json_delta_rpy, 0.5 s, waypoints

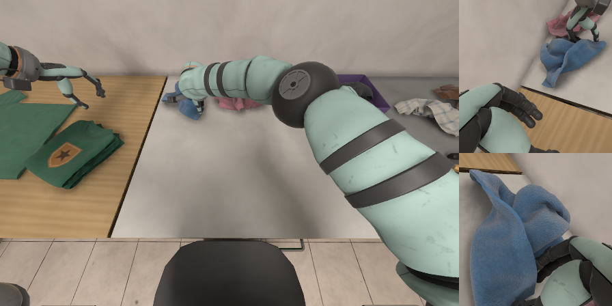R 660 116 842, 1 0 -100, 99 12 1, 34, tips 13 16 105, 18 62 106, 3 62 106. L 545 386 976, 0 -1 -100, -91 41 -1, 40, tips 13 -13 104, 18 -65 105, 3 -65 105. Base. Head 0 45. Camera 191 3 1264, 52 0 -85, 0 -100 0

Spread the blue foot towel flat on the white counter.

{"right": {"position": {"x": 0.1, "y": 0.0, "z": 0.1}, "rotation": {"roll": 0.0, "pitch": 0.4, "yaw": 0.8}, "grip": 0.17, "thumb": {"thumb_x": 0.1, "thumb_y": 8.8, "thumb_z": 0.1}, "index": {"index_x": 0.0, "index_y": -13.2, "index_z": 0.1}, "middle": {"middle_x": 0.0, "middle_y": -11.4, "middle_z": 0.0}}, "left": {"position": {"x": 0.1, "y": 0.2, "z": -0.1}, "grip": 0.50, "thumb": {"thumb_x": -0.1, "thumb_y": 0.0, "thumb_z": 0.0}, "index": {"index_x": 0.0, "index_y": -0.1, "index_z": 0.0}, "middle": {"middle_x": 0.0, "middle_y": -0.2, "middle_z": 0.1}}, "base": {"forward": 0.0, "left": 0.5, "turn_left": 0.0}, "head": {"pan": -0.1, "tilt": 0.0}}
